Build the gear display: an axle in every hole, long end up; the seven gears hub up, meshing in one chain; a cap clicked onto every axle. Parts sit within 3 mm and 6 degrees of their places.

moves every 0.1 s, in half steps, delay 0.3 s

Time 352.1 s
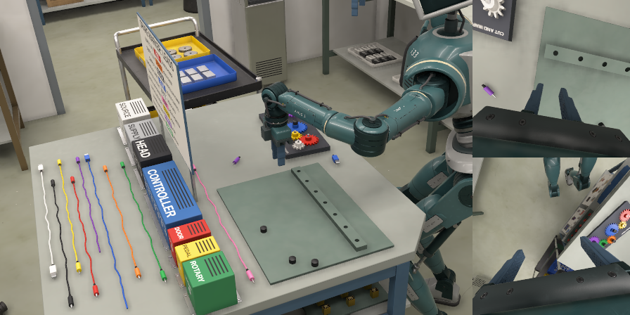C532 R595665747501600500461500408110e661631775 L511730605500600501532501405032e567685559

L472500394
L472500394
L472502394498500501500
L474506397
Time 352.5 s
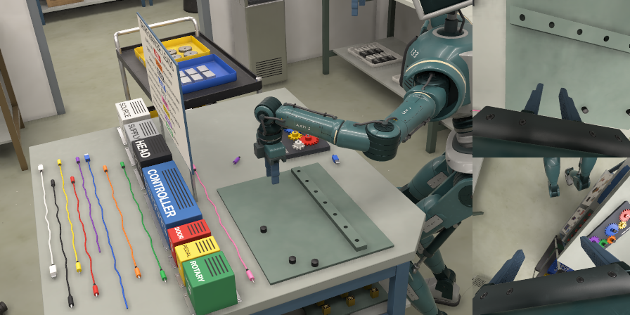C532 R595665747501600500461500408110e661631775 L505730582500600501532501405032e573685553

L477514408
L479522425
Re498500500 L486530449e490498508
L491532471
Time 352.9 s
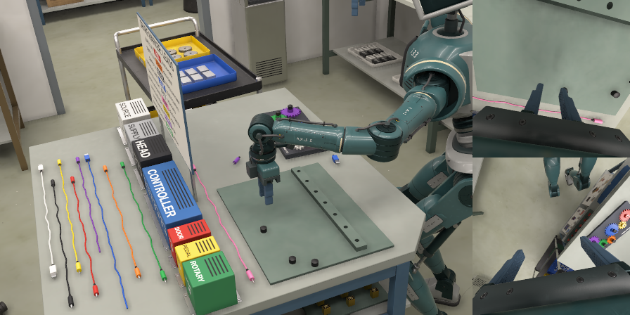C532 R595665747501600500461500408110e661631775 L500731559500600501532500405032e574686553

L495524488
L499518498
hold
L500502500
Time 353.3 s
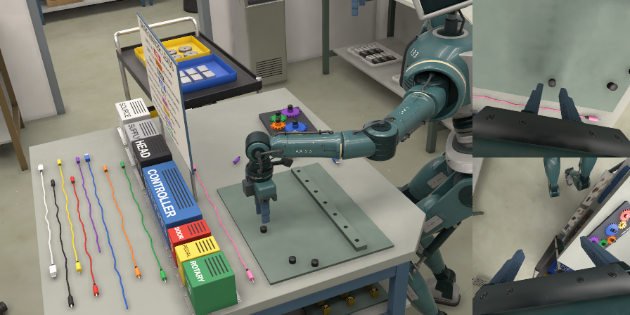C532 R595665747501600500461500408110e661631775 L497737550500600500532500405032e572686554

hold
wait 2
L500512500
L500526498
L502532499
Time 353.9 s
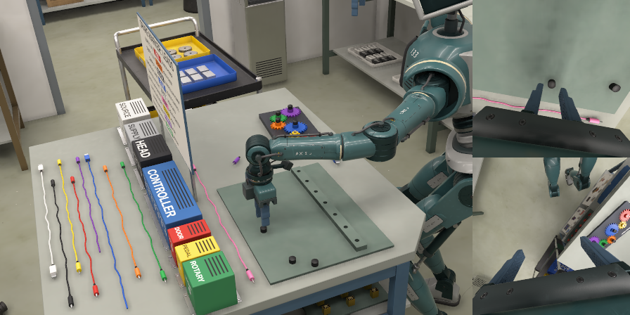C532 R595665747501600500461500408110e661631775 L497739549500600500532500405032e572686554

L500530500
L500522500
L500514500
hold
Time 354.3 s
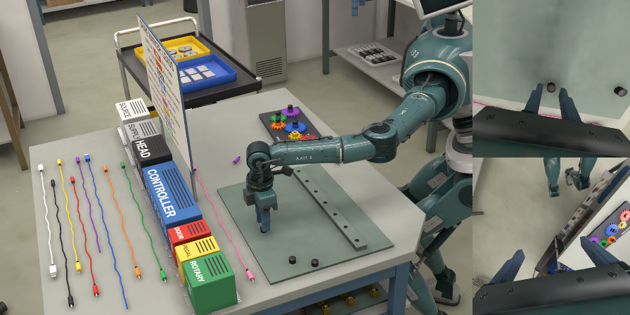C532 R595665747501600500461500408110e661631775 L497744549500600500532500405032e572687554

hold
L500500500500500500468
hold
hold
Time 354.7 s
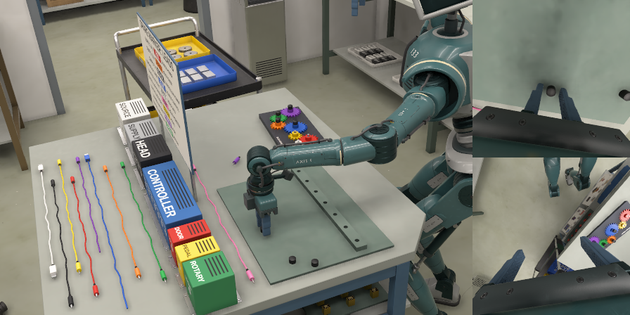C532 R595665747501600500461500408110e661631775 L497747549500600500532500405032e572688554

hold
hold
hold
hold
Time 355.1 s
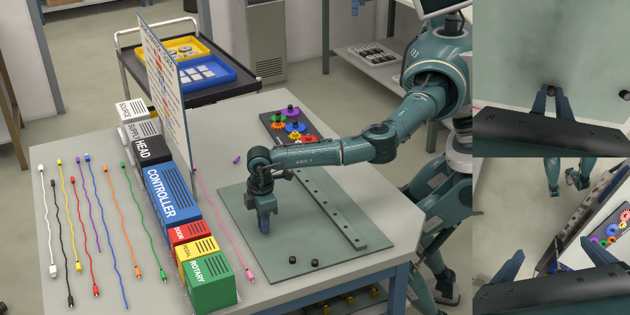C532 R595665747501600500461500408110e661631775 L497747549500600500532500405017e572688554

hold
L500480500
L501460502
L503442511
L506434526
L514440553
L522454579
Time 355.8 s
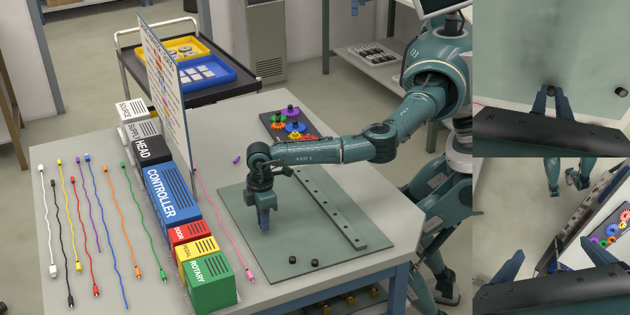C532 R595665747501600500461500408110e661631775 L497743549500600500532500405017e572687554

L526474595
L528490604
L529500608
L529502608e490496508
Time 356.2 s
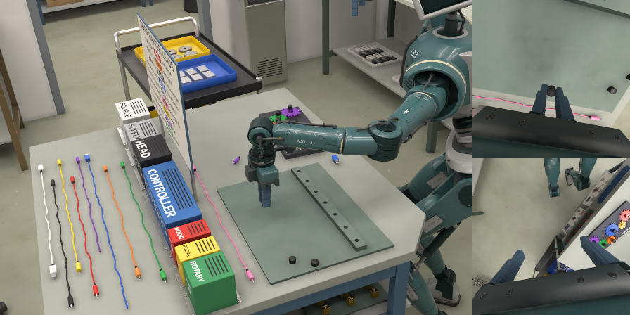C532 R595665747501600500461500408110e661631775 L500730560500600499532500405017e574685552

L529502608502500499500e483496510
Re500498500 L531502610e479496518
L529502608
L529500608
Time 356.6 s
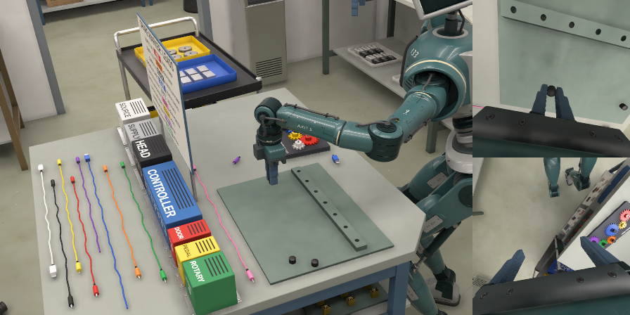C532 R595665747501600500461500408110e661631775 L506729583499600499532499405017e573685553

L530500606
L530500606
Re500500498 L528500606e458496545
L528500606e458492554
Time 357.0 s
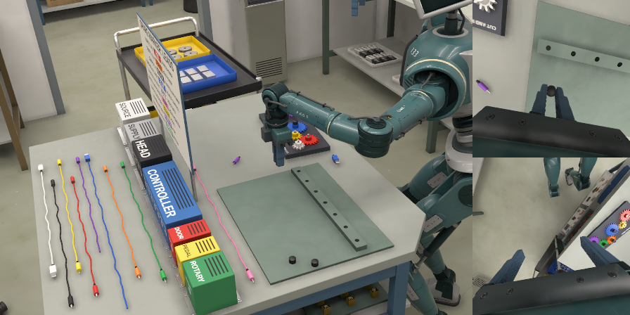C532 R595665747501600500461500408110e661631775 L512729606500600500532500405017e568685558

L528498606
L530500606
L530500606
L528502604
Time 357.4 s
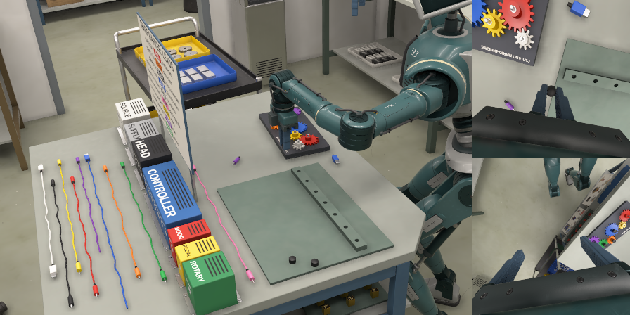C532 R595666747501600500461500408110e661631775 L518729629500600500532500405017e559684568

L524504594
L521508581e476498566
L516516560e485500546
L511520540e492504531
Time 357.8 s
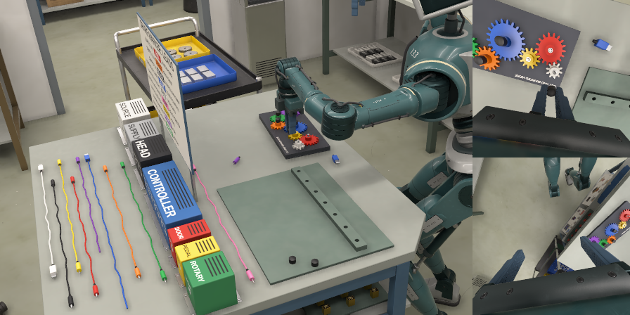C532 R595665747501600500461500408110e661631774 L524729652500600500532500405017e550685583

L505520520
L500512508
L500506502
hold
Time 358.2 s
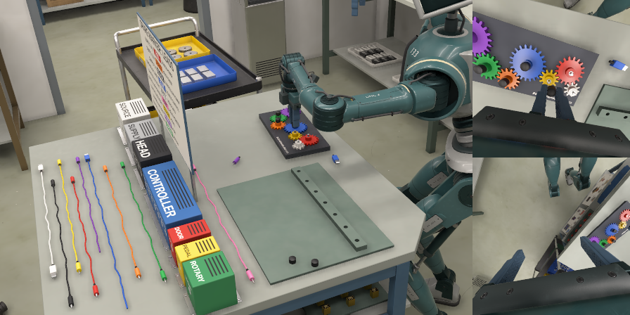C532 R595666748501600500461500408110e661631775 L528732666500600500532500405017e546685594

hold
hold
hold
L500506498
L500512498
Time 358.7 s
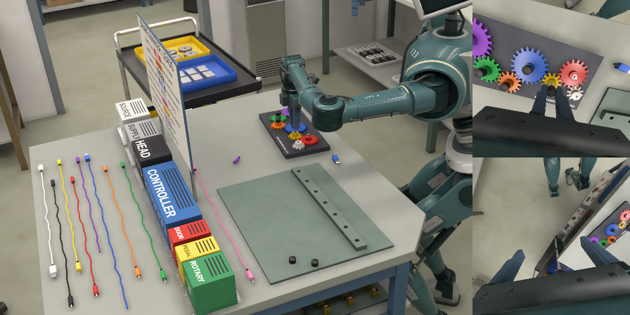C532 R595665747501600500461500408110e661631774 L528734667500600500532500405017e546686595

L500516500
L500516500
L500516500
L500514500
L500510500
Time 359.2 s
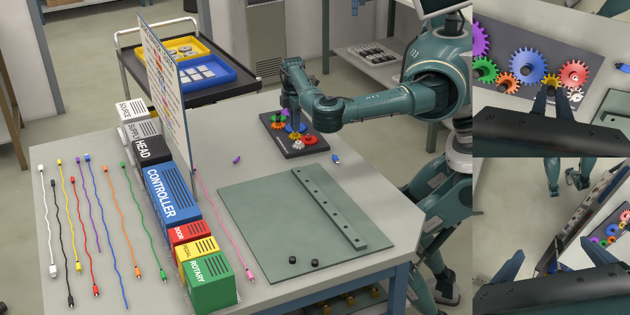C532 R595665747501600500461500408110e661631774 L528736667500600500532500405017e546687595

hold
hold
L500508500
L500514500
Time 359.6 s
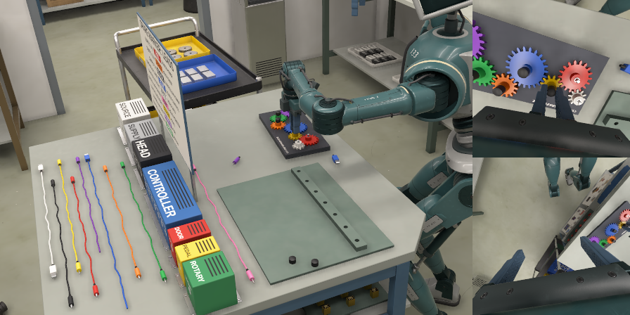C532 R595665747501600500461500408110e661631774 L528738667499600500532500405017e546688595

L500520500
L500524500
L500524500
hold
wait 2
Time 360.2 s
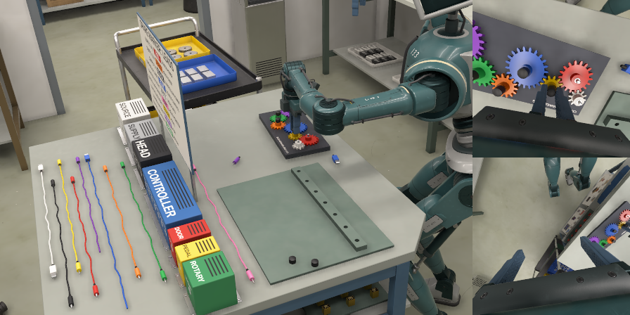C532 R595665747501600500461500408110e661631774 L528739667499600500532501405017e546688595

L500512500
L500506500
L500500500
L500494500
hold
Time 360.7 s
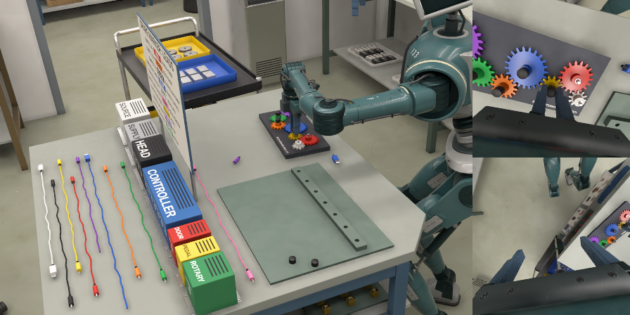C532 R595666747501600500461500408110e661631775 L528739667499600500532500405017e546689595

hold
L500498500
hold
hold
